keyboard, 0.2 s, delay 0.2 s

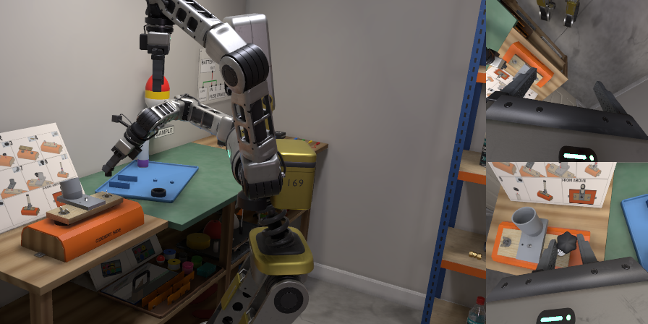R -392 507 1607, -61 79 10, 15 0 99, 38. L -192 181 1270, 0 100 0, 10 0 -100, 110. Base. Camera 696, 2 28 96, 100 -7 0

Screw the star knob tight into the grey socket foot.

R> d1 f7 s38 q3 x10
